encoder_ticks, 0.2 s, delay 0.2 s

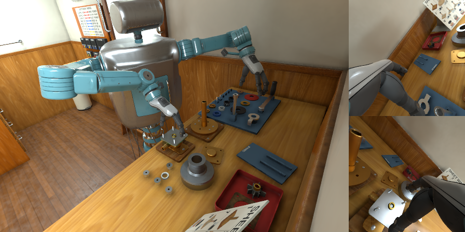R joints 112 23 -107 132 -130 76 -83, 406 -18 963, 5 -1 -100, 93 36 5, 96, tips 16 -13 123, 24 102 126, 6 106 125. L joints 121 86 -98 128 76 -74 44, 444 357 1052, 0 0 -100, -100 0 0, 96, tips 15 12 123, 24 -106 124, 6 -106 125. Torso joints 276. Base. Camera 959 -231 1397, -78 33 -54, 44 89 -9
3321,2308,835,3555,571,2914,1105,96,16,-13,123,24,102,126,6,106,125,3429,3024,938,3507,2907,1212,2553,96,15,12,123,24,-106,124,6,-106,125,276,0,0,2048

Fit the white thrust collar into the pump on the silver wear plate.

3325,2311,838,3554,578,2912,1099,96,15,-13,123,23,106,125,6,103,125,3429,3024,938,3507,2907,1211,2554,96,15,12,123,24,-105,124,6,-106,125,276,0,0,2048
